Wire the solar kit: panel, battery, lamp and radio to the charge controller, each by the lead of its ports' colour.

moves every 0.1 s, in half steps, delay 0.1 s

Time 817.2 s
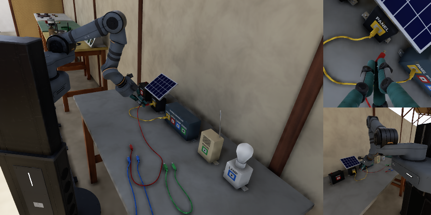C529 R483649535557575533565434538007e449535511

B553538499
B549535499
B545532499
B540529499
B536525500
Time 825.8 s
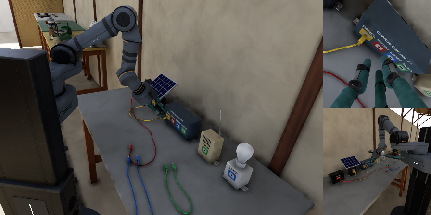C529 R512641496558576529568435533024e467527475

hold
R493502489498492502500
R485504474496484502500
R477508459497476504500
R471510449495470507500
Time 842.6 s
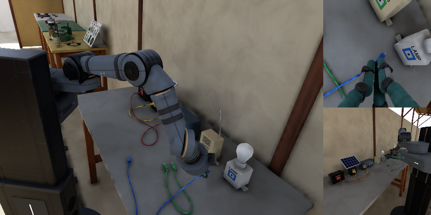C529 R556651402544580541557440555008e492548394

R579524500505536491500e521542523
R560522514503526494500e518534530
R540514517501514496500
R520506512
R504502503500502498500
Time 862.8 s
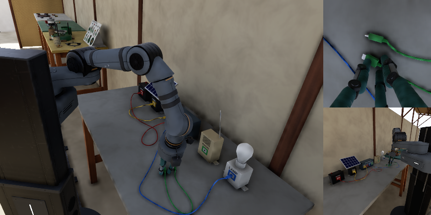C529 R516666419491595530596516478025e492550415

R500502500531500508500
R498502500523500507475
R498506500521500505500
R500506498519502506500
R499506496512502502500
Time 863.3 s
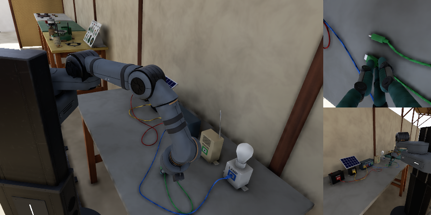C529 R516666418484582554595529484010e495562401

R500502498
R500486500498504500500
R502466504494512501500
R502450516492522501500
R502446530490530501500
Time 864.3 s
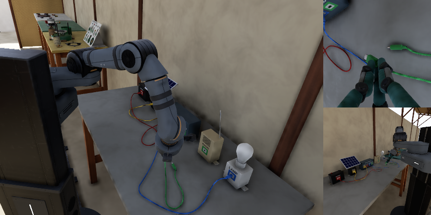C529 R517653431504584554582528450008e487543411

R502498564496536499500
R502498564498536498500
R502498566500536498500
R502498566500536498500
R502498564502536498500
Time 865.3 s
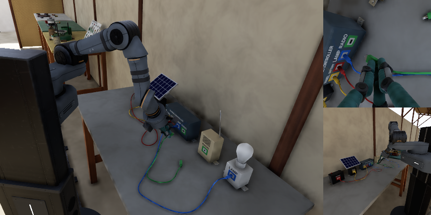C529 R520652466540583539533527410008e470537446

R535522538505532493500
R538518527505524495500
R533508518503514496500
R522502511
hold
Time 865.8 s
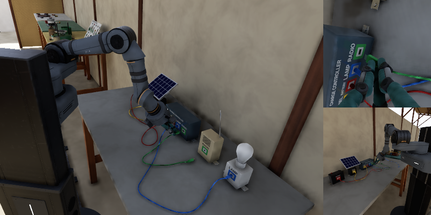C529 R528656476552579532511531406008e467544458

hold
hold
R504500503498502500500
R509500507498504500500
R511500507
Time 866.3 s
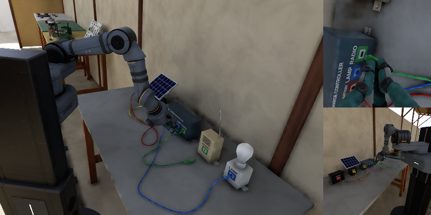C529 R529656476553579531510531405008e467544459

R511500507
R511500505500500498500
R511500505
R511500507
R517498510
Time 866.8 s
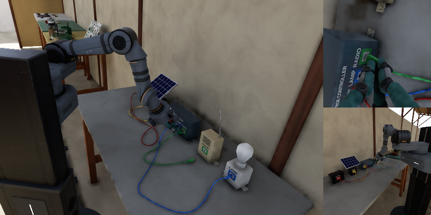C529 R532656478554579530509530405008e468545461

R522498513502500498500
R526498515
R528498517
R530498516503500494500
R524498513
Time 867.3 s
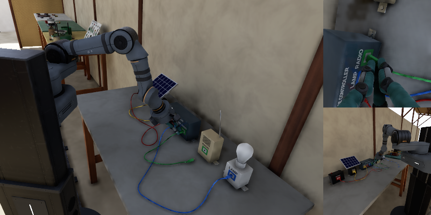C529 R533656479553580530509530405008e470545463

hold
hold
R511498507501500496500
R502500500500500498516
R500500500
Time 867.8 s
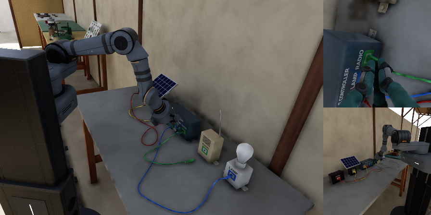C529 R533656479553579530509530405008e469545462

R498502500
hold
R498496498
R489482489
R479468477500502500500
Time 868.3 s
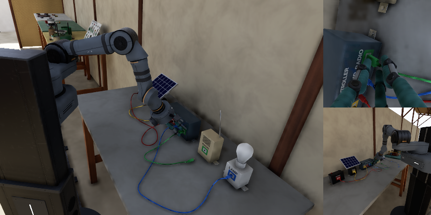C529 R533656479554579530509530405024e469545462

R477462446502506500500
R481466418502508498500
R497482400502510498500
R509500394502510498500
R515512395504510498500
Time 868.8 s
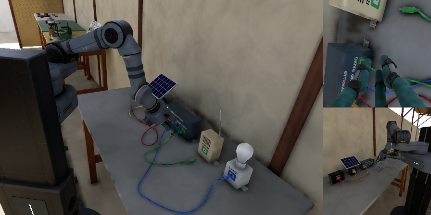C529 R529648463557578527504530405024e464538452

R519520395504510498500
R522534404502510498500
R523548425502510498500
R516548456
R510536485500504498500
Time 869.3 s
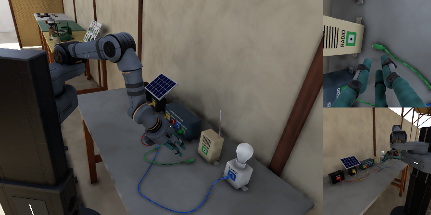C529 R533656437560576524496533406024e469546433

R506520499
hold
hold
hold
R510500501500488500500
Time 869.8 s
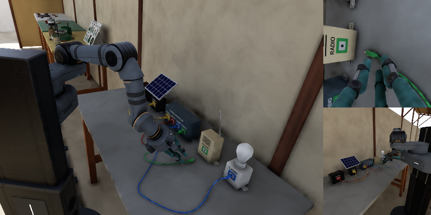C529 R535661435562575523495533406024e470552432

R520500499500476500500
R524502495500472500500
R524502497500472500500
R521506505500482500500
R520512512
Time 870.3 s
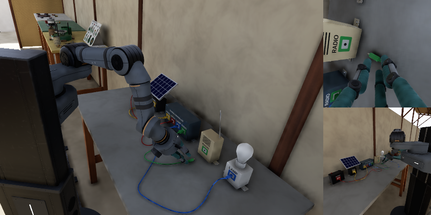C529 R540661434556576534513532406024e477553426

R513518510
R509518505
R504514503
R504510501
hold
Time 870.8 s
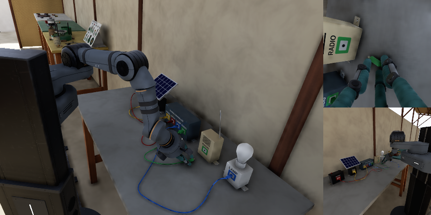C529 R543665436555576535515533407024e480557426

hold
R501508504
R499512504500502500500
R499512504500502500490
R499512504500500502490
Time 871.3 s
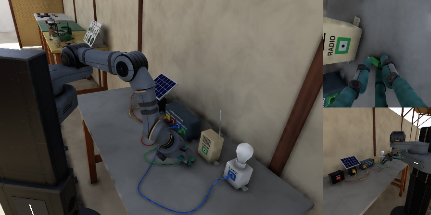C529 R543665436556575535515532407024e480558426

R501512504500500502490
R501510504500500502491
R499508508500500500487
hold
hold
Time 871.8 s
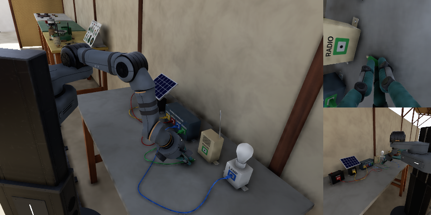C529 R543666436556575534514532406010e480558426

hold
hold
hold
R501502504
R501486504
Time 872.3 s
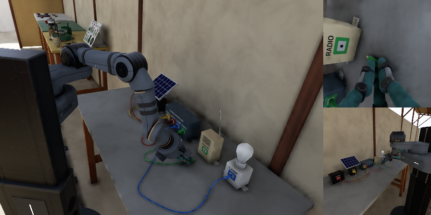C529 R543666436556575535515532406009e480559426

R500466502
R498438496500502502500
R499428496502504502500
R517460504502504500500
R536502514500502500500
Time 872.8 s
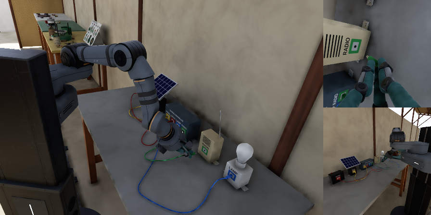C529 R543657436556576534513532406009e478548428

R540518517500502500500
R532510514
R515502508
hold
hold
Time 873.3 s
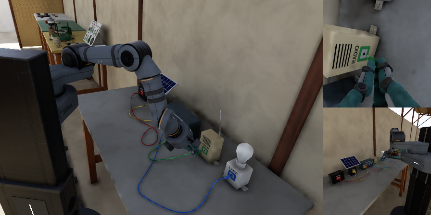C529 R550656439556576533511533406009e483550431

hold
R504504503500504500500
R507504507500508498500
R509504509
R511502507
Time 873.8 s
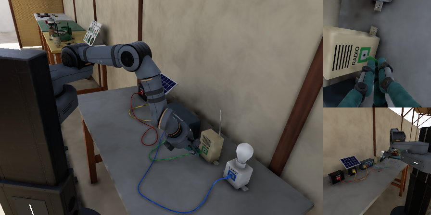C529 R551656440558575532509533406009e482551432

R511500507
R513500506
R513498508
R518498514502500498500
R522500517
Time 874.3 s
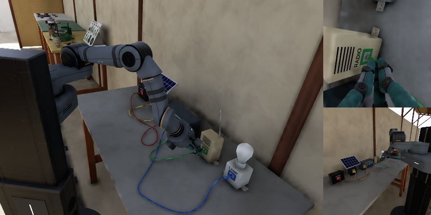C529 R553657441558575531508532406009e484552434

R525500519503500496500
R527498521
R525498521
R525498521
hold
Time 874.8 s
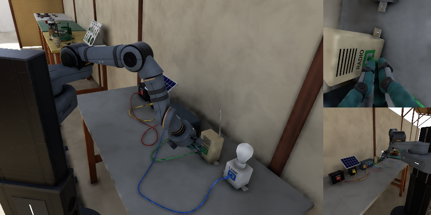C529 R555657442558576531507533406009e485552435

hold
R511500511501498496500
R502500502502498498521
R498502500
R498502500
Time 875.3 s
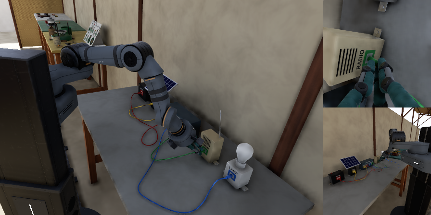C529 R555657442558576531508532406010e484552434

hold
hold
hold
R498498498
R487484494498500500500
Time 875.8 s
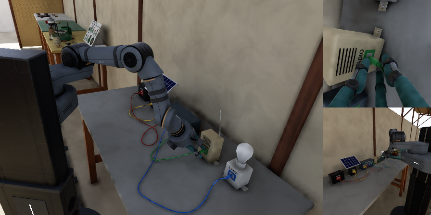C529 R555657442558575532508533406030e484552434

R474466485497500504500
R458446475494500513500
R450434468489498522500
R445428465485496526500
R443426465485496526500
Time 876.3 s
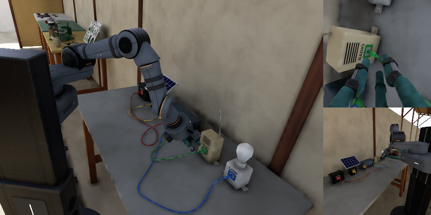C529 R546646438552581528506529404030e481537433

R445426467487498526500
R448430468487498526500
R460448473490498519500
R473468479496498513500
R487486492499498508500
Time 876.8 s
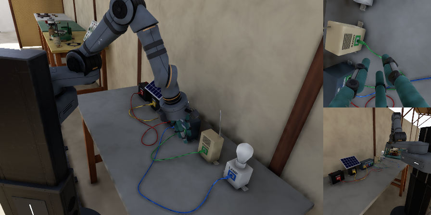C529 R533628430533593517503518402030e476513433

R496496499
R500500500
R500500500500500500500
hold
hold
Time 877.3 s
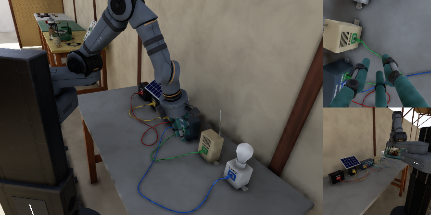C529 R531626428529594517503517402030e475512432

hold
hold
hold
hold
hold
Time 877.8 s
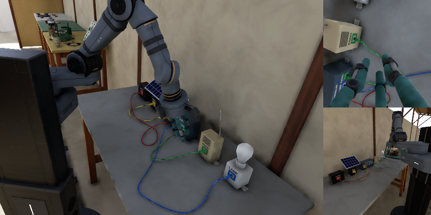C529 R531626428529594517503517402030e475512432

done
